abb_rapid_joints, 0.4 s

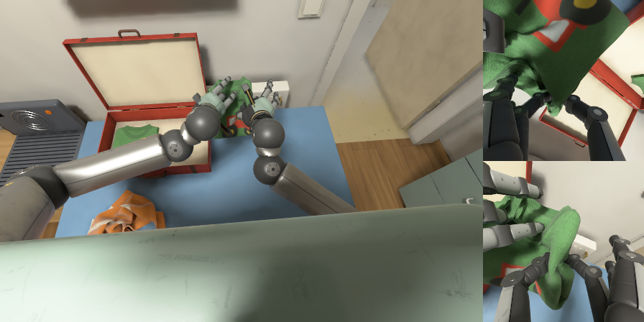R joints 9 16 -50 116 53 -56 58, 585 -85 265, 87 5 -49, 27 -89 38, 6, tips 0 -25 144, 23 78 145, 0 -1 146, -23 77 145. L joints 42 31 -77 114 23 -80 -1, 594 46 265, 80 -1 -60, -32 84 -44, 3, tips 0 1 143, 23 -78 145, 0 -20 146, -23 -86 142. Torso joints 819. Base. Head -5 64. Camera 115 -15 804, 44 -3 -90, -8 -100 -1
T_ROB_R: MoveAbsJ [9.5,15.7,-49.6,116.3,53.4,-55.8,57.8], vmax, fine, tool0;
T_ROB_R: g_MoveTo 6.3;
T_ROB_R: Set_thumb [0.0,-24.7,144.5];
T_ROB_R: Set_index [23.0,77.9,145.3];
T_ROB_R: Set_middle [0.0,-0.7,145.7];
T_ROB_R: Set_ring [-23.0,77.2,145.4];
T_ROB_L: MoveAbsJ [42.1,31.3,-77.5,114.2,23.4,-79.8,-1.0], vmax, fine, tool0;
T_ROB_L: g_MoveTo 3.0;
T_ROB_L: Set_thumb [0.0,1.0,143.0];
T_ROB_L: Set_index [23.0,-77.6,145.2];
T_ROB_L: Set_middle [0.0,-19.7,145.9];
T_ROB_L: Set_ring [-23.0,-86.5,141.6];
Set_torso [819.2];
Set_base [0.0,0.0,0.0];
Set_head [-4.8,63.9];

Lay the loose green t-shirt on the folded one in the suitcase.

T_ROB_R: MoveAbsJ [9.4,15.8,-49.5,116.3,53.3,-55.8,57.9], vmax, fine, tool0;
T_ROB_R: g_MoveTo 0.1;
T_ROB_R: Set_thumb [0.0,-18.8,142.9];
T_ROB_R: Set_index [23.0,77.4,145.3];
T_ROB_R: Set_middle [0.0,-8.2,142.0];
T_ROB_R: Set_ring [-23.0,77.5,145.0];
T_ROB_L: MoveAbsJ [42.1,31.2,-77.5,114.2,23.4,-79.9,-0.9], vmax, fine, tool0;
T_ROB_L: g_MoveTo 0.0;
T_ROB_L: Set_thumb [0.0,-9.4,137.1];
T_ROB_L: Set_index [23.0,-77.5,145.3];
T_ROB_L: Set_middle [0.0,1.7,137.4];
T_ROB_L: Set_ring [-23.0,-86.7,141.5];
Set_base [1.8,97.3,0.0];
